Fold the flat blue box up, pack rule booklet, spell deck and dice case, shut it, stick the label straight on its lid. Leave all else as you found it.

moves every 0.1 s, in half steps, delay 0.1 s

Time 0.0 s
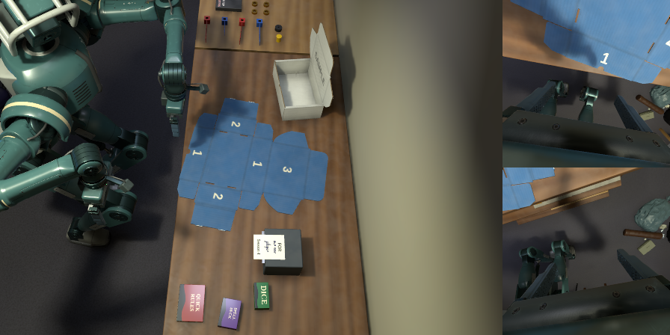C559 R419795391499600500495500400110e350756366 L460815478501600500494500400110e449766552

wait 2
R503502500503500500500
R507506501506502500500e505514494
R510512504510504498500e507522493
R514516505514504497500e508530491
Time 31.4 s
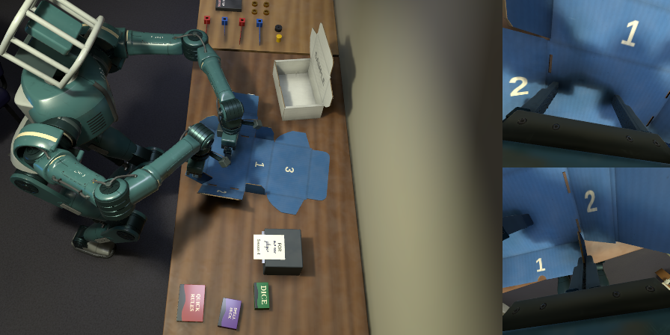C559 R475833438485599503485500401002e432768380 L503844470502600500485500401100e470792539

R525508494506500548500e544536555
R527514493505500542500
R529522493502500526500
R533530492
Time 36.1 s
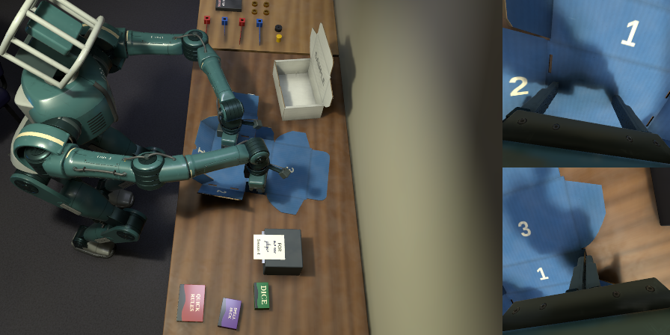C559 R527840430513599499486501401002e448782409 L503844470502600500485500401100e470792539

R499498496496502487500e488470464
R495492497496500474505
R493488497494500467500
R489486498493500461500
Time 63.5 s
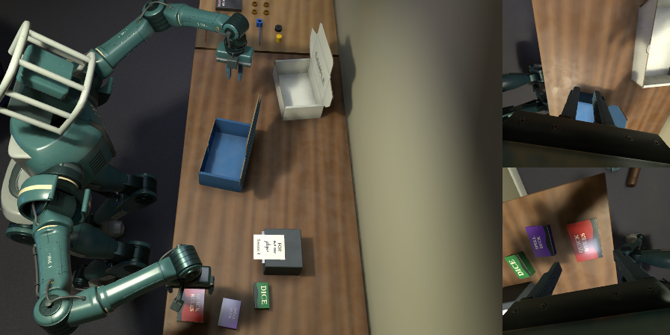C559 R478825342499600500400499501096e409777312 L503800513501600500598499480025e440770548

R498560488
R496576484
R496570486500498500500
R498552490
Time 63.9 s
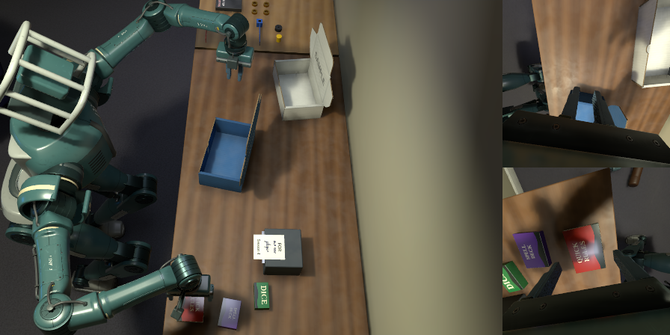C559 R477837340499600500400499501096e408780311 L503800513501600500598499480025e440770548

R500534496
R500526500500500498500
R498524500500500498485
R500514500
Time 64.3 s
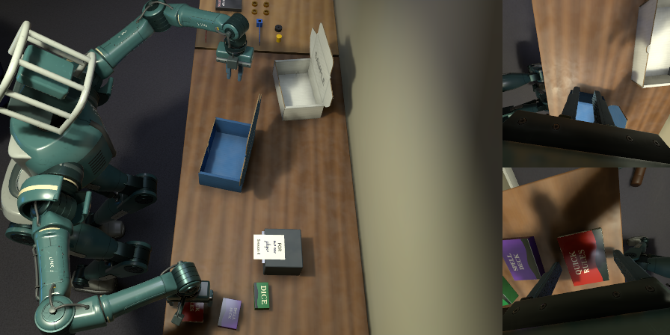C559 R477845339500600500400500500096e407783311 L503800513501600500598499480025e440770548

hold
hold
R500500500500500500489
hold
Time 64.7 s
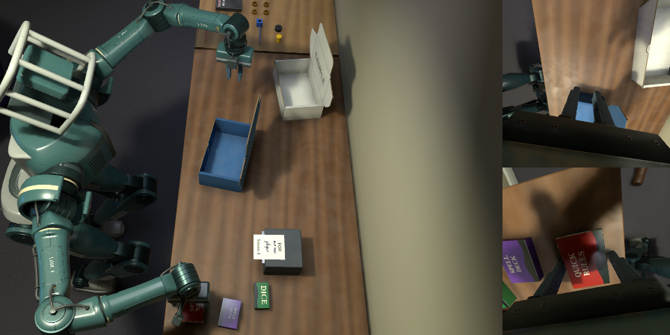C559 R477846339500600500400500500077e407784311 L503800513501600500598499480025e440770548

hold
hold
R500500500500500502496
hold
hold
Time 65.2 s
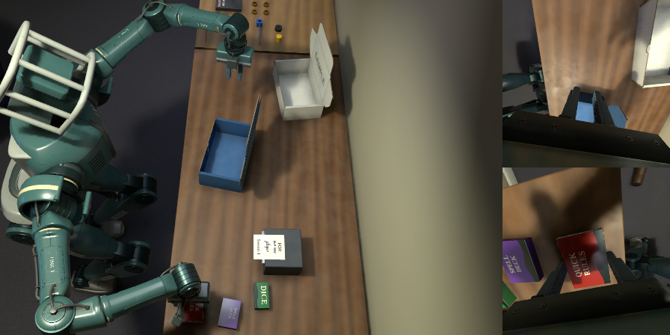C559 R477846339500600500400500500073e407783311 L503800513501600500598499480025e440770548

hold
hold
hold
R498500500
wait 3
R500452508
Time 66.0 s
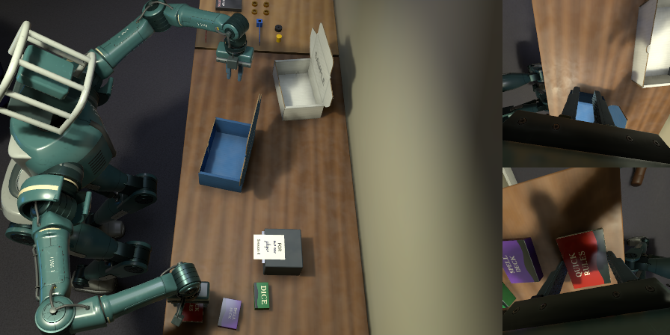C559 R477846339499600500400499500073e407783311 L503800513501600500598499480025e440770548

R502408524500498500500
R505408560500482498500
R508440596500464500500
R510466616500454500500
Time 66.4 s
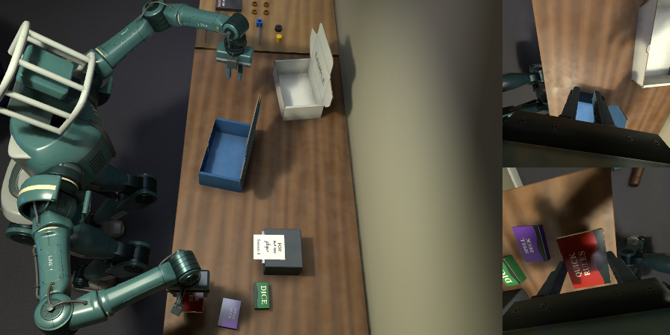C559 R477832345500600500400500495073e409780312 L503800513501600500598499480025e440770548

R510478622500452500500
R510482622500452500500e567456547
R510482622502454500500e569456555
R510482622502454500500e569462561
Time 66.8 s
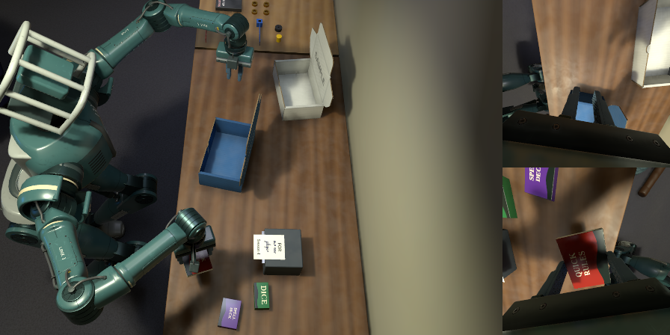C559 R479826370500600499408499461073e423771320 L503800513501600500598499480025e440770548

R510484622502454500500e569468569
R512484622500454500500e569472577
R514484620500454500500e567476585
R522488620500454500500e564484591
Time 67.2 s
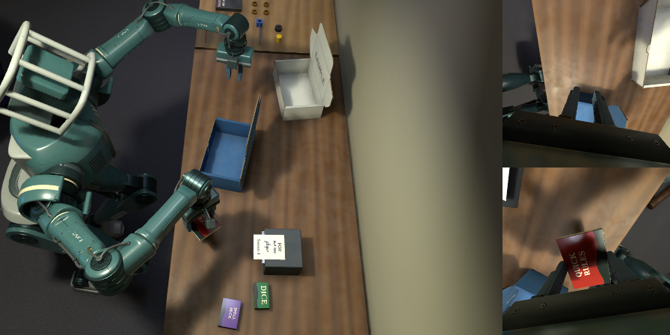C559 R481823396499600500426499433073e438764335 L503800513501600500598499480025e440770548

R528496618502454500500e560492597
R536502619502454500500
R542504617502454498500
R544506615500454498500
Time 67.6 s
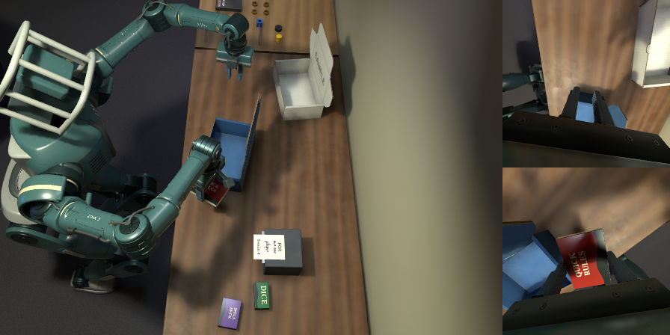C559 R487822422499600500453499412073e451762356 L503800513501600500598499480025e440770548

R546508613500458498500
R546508613500472500500
R544508607
R529504566
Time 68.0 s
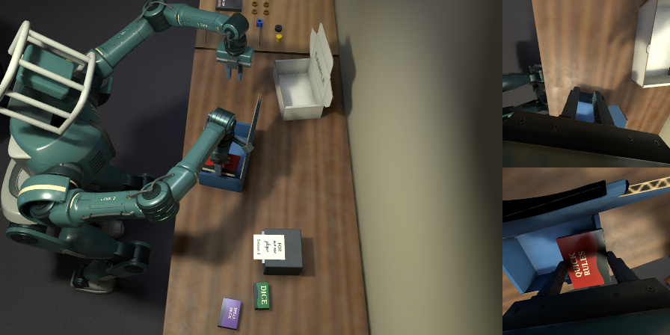C559 R496823447498600500480500402073e459766381 L503800513501600500598499480025e440770548

R512502522
hold
hold
hold
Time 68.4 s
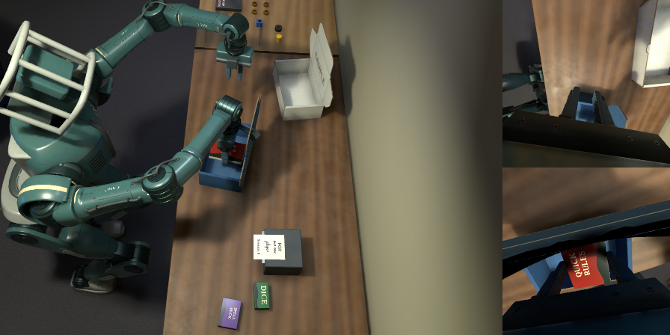C559 R499824455499600500481500402073e460769391 L503800513501600500598499480025e440770548

hold
R502498498
hold
R502498500
hold
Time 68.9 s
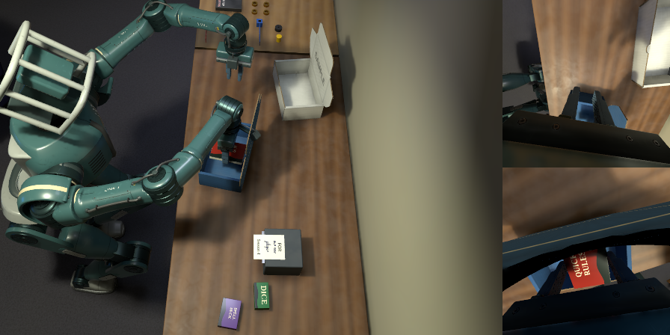C559 R499824455499600500481500402073e460769391 L503800513501600500598499480025e440770548

hold
hold
R498520502
R494542506e504512502
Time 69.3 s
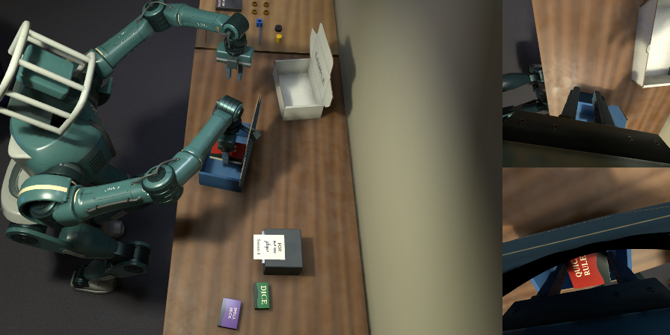C559 R499824455499600500481500402073e460769391 L503800513501600500598499480025e440770548

R496558506e504518498
R498560502
R500560500
R502558498
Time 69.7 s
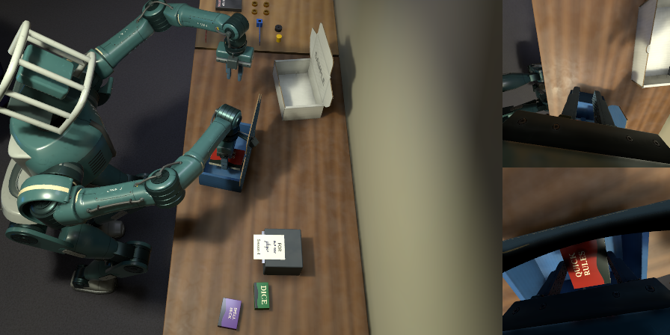C559 R498836456499600500481500402073e461773391 L503800513501600500598499480025e440770548

R500548500
R500534500500500498515
R500516500
R500504500
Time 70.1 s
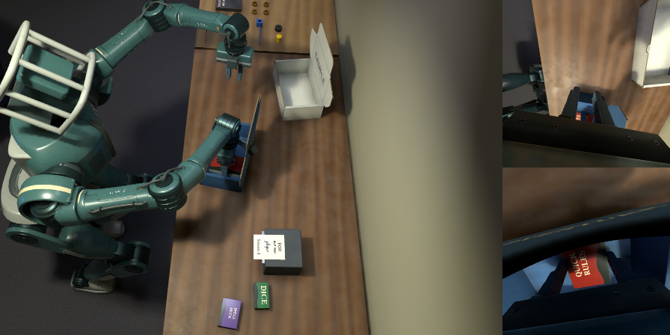C559 R499845456499600500481500402078e462778391 L503800513501600500598499480025e440770548

hold
hold
hold
R492446502500500500488
R482396496500502500500
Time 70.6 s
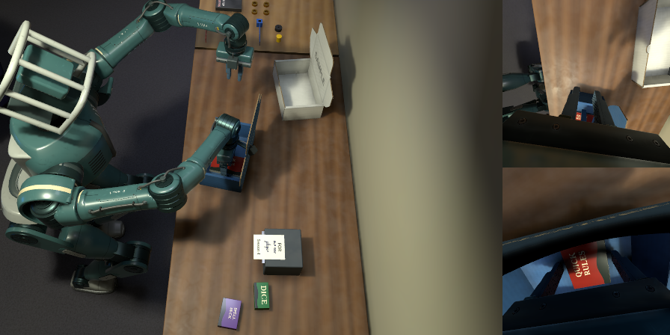C559 R498845456499600500481500402088e462778391 L503800513501600500598499480025e440770548

R471384468500508500500
R463410433500516502500e479438424
R462446401500530502500e474450396
R460476383500542500500
